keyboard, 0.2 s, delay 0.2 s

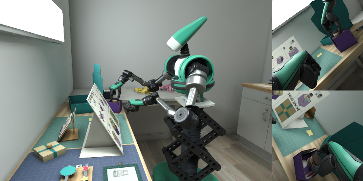R -160 349 1363, -8 100 5, -82 -4 -57, 23, tips 16 21 124, 15 72 125, 6 45 63, -10 42 56, -22 42 51. L -50 403 1190, -50 86 5, 86 50 -7, 0, tips 21 -44 80, 18 -47 124, 6 -44 74, -10 -40 66, -22 -38 60. Base. Camera 454, 0 20 98, 100 -2 0

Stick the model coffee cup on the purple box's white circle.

R> f17 x15 thumb -1 1 -1
